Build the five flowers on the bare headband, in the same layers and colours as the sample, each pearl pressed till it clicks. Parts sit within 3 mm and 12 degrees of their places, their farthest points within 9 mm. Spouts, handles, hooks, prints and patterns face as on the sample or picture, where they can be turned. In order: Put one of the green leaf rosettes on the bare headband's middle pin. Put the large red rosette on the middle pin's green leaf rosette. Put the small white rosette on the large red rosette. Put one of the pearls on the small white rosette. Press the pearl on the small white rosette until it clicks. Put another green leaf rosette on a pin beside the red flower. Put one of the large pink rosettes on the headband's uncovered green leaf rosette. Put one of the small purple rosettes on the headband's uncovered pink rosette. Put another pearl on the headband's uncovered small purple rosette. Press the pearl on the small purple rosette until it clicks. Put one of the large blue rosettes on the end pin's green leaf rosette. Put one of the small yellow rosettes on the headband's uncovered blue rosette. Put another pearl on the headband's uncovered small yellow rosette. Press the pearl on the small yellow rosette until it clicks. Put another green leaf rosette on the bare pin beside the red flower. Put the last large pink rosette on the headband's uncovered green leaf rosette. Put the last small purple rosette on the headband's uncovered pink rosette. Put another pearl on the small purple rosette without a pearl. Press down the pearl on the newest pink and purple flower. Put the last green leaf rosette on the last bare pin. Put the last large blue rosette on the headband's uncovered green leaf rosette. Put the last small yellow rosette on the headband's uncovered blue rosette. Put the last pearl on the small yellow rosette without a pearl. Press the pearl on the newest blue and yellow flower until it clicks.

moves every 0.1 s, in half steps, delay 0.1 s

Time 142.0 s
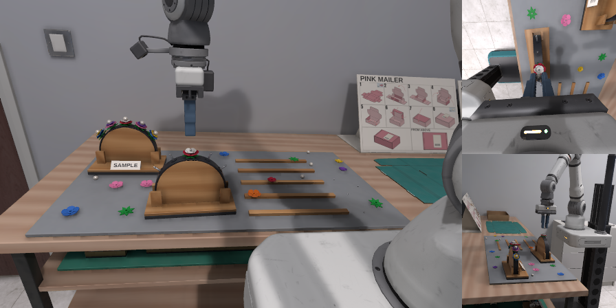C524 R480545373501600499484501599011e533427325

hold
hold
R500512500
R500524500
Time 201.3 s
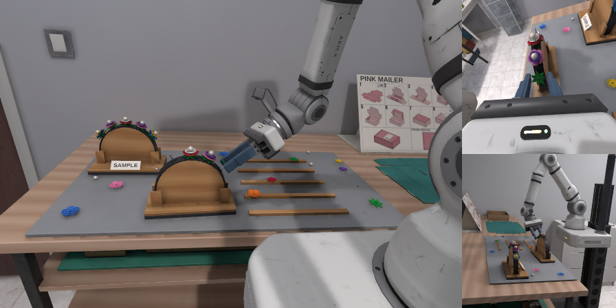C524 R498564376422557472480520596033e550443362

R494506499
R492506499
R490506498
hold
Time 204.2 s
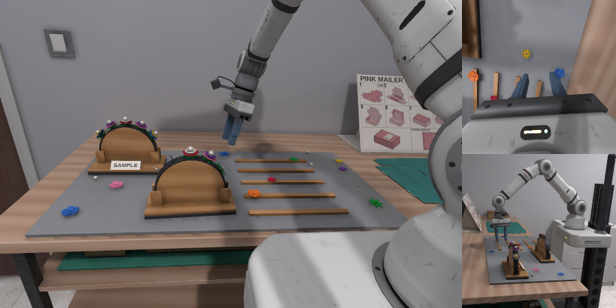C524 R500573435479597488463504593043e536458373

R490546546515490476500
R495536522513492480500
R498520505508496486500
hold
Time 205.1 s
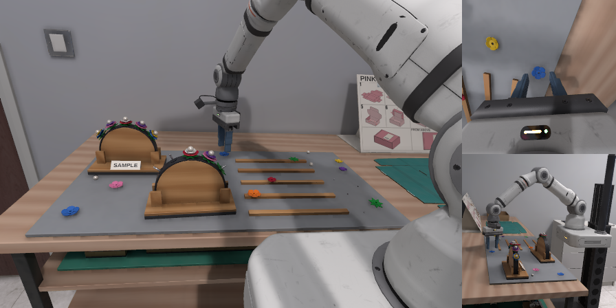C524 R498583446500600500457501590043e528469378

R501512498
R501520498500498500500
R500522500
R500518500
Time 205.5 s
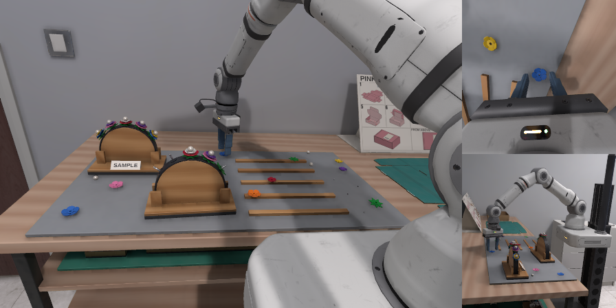C524 R498587446500600499456501590043e528471378

R500514500
R501508498
hold
R500500500
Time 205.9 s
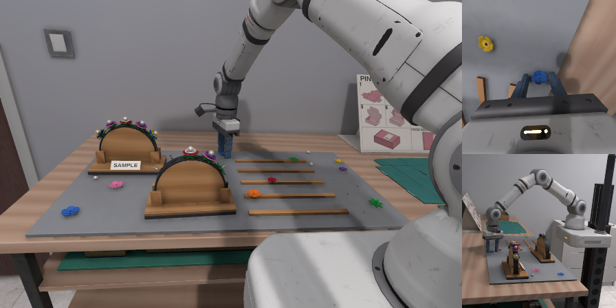C524 R498589446500600500456501590043e527473379

hold
hold
R500498500500500500489
hold
hold
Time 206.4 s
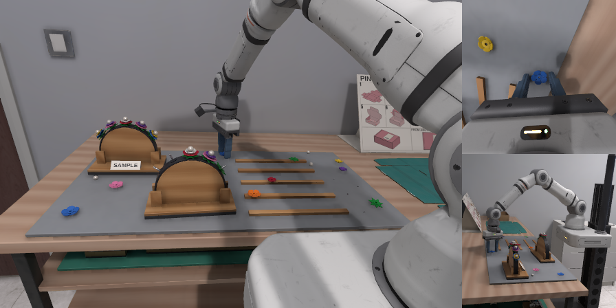C524 R498589446500600500456501590035e527473379

hold
hold
hold
R501488498499500502500
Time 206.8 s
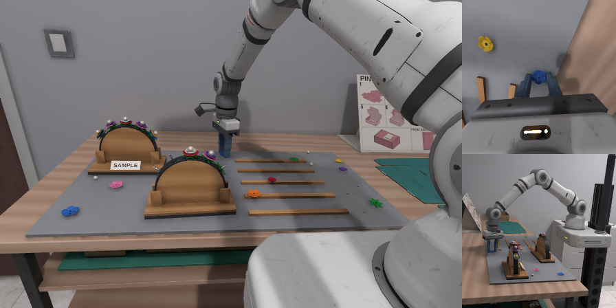C524 R498589446500600500456501590032e527473379

R501474494498502505500
R505462474495506511500
R509456449494510519500
R513454427491512525500
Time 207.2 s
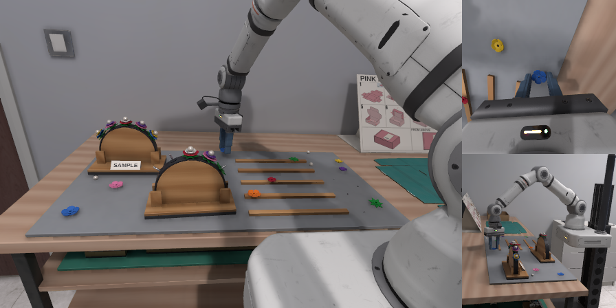C524 R498583442494600497459500591032e529468377

R517454413488512527500
R515458408487512529500
R515460408489514530500
R515462408488514532500
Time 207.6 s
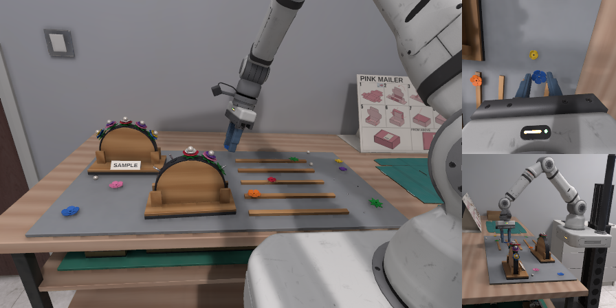C524 R502574424473596491468500595032e538452369

R515464408486514531500
R514466410486514531500
R512466409486514531500
R513468407486514531500
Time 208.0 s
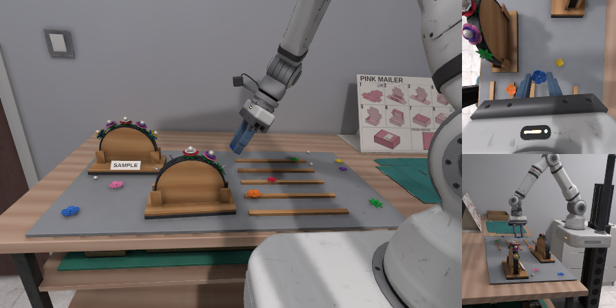C524 R505566404450586487479502598032e547441359

R511470406486512531500
R509472412487512529500
R505478421488512527500
R499488443490510526500
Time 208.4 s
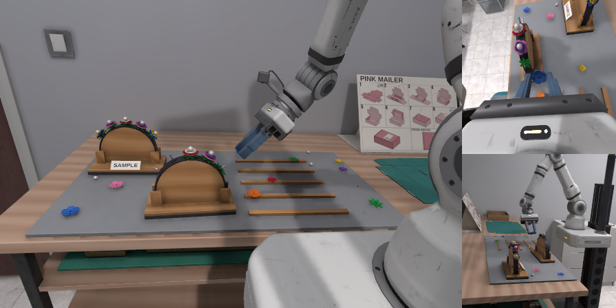C524 R507559384431571486488508599032e554435352

R494496464493508521500
R494502484495504511500
R494502493
R497502497497500501500
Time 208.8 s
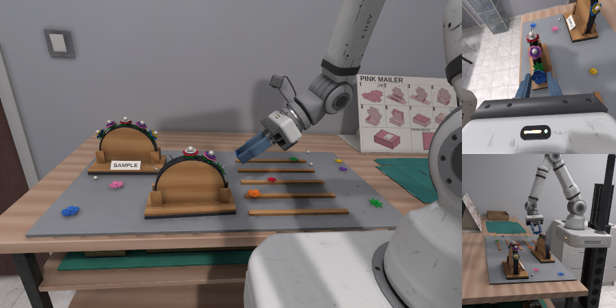C524 R506558377422561487492511599032e556435353

hold
hold
hold
R490506498
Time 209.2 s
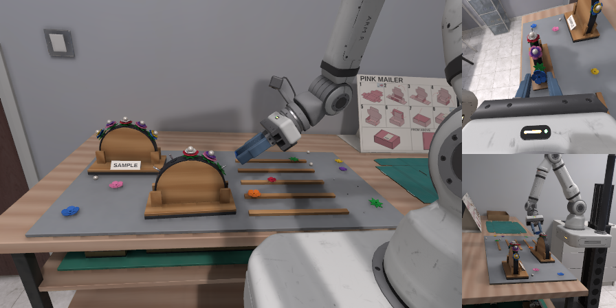C524 R506559377422561486492512599032e556435353

R481512498501500503500
R479514497
R484512497
R486510496
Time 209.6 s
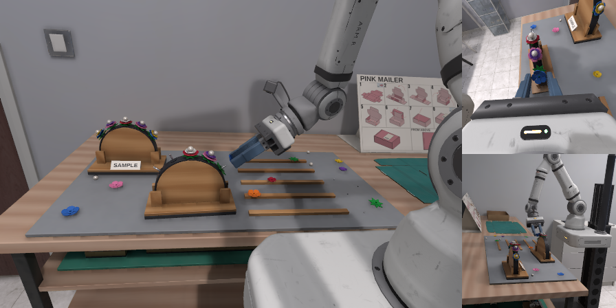C524 R502561377421560486492511599032e554437355

R490506498
R496504500499500502500
R498502499
R498502499
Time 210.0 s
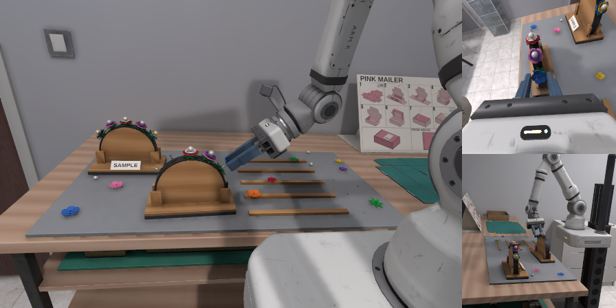C524 R501563376421559486492512599032e552438357

R496500498
hold
R497502501
hold
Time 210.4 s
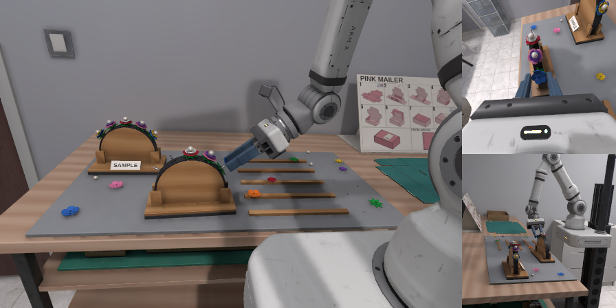C524 R500563376421559486492512599032e552439357

R496502498
hold
hold
hold
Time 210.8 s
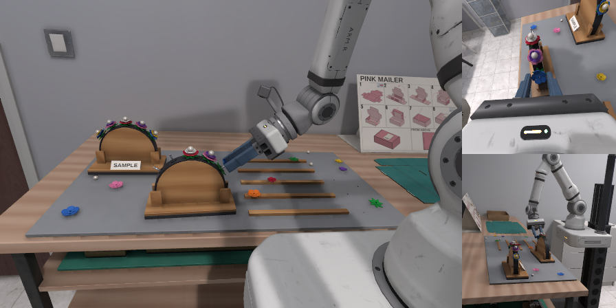C524 R499563376421559486492512599032e551439358

R500502500
R497502501
R494504499
R492504499
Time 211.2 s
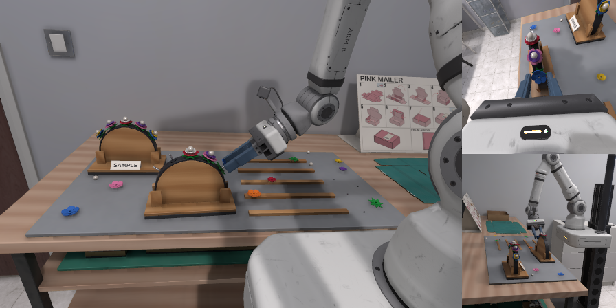C524 R499564376421559486492512599032e551439358

R495504498
R498502499
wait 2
R498500499500500500507
hold
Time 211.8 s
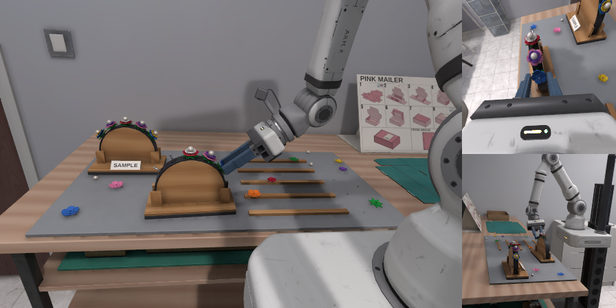C524 R498564376421559486492512599032e550440359

R500500500
hold
hold
hold
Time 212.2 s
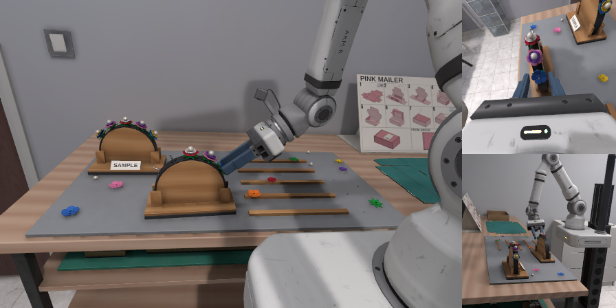C524 R498565376421559486492512599039e550440359

R510492502500500500495
R522484505501500498500
R521484521505494489500
R514490537510488478500
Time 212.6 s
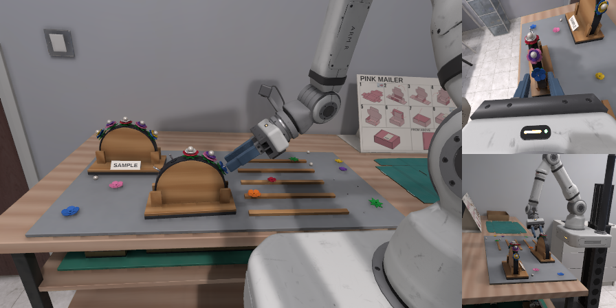C524 R501562377422561486491511599033e552439357

R500500559512484473500
R489510569513484471500
R483518571513484471500
R482520564515484472500
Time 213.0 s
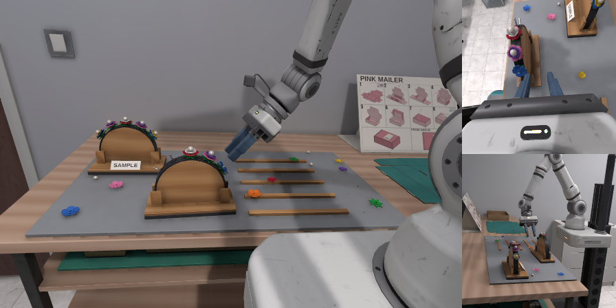C524 R500563390438576484481505598034e549437354

R481522562515484472500
R482524560513486471500
R483526558513486471500
R482528555513484471500
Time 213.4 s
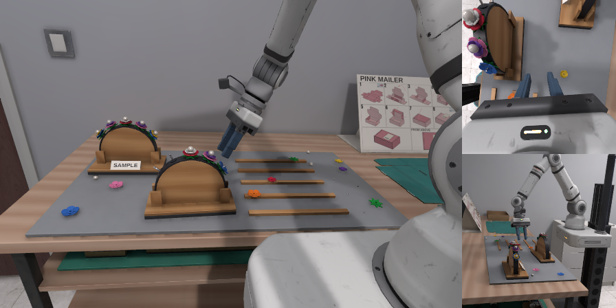C524 R496569403458590486470501595034e542441358

R483532554513484471500
R483536554515484472500
R484540545515484472500
R487540534513484471500
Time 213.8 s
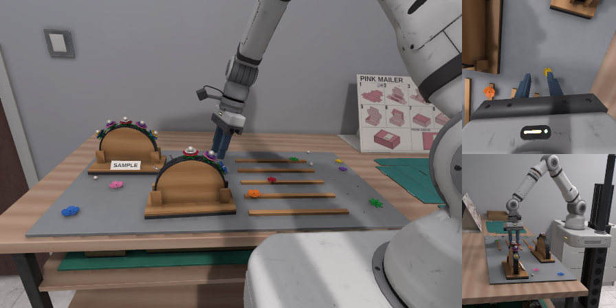C524 R492576415480598492458499591034e533449363

R493536521512484473500
R498528510511486474500
R498516504509492484500
hold
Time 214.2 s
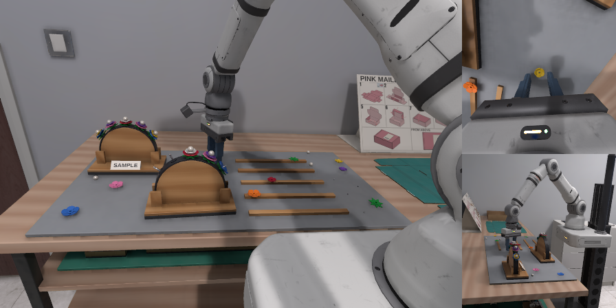C524 R491583419499600499448501586034e524456365

R503500499500500500500
hold
R500500500
R498506499
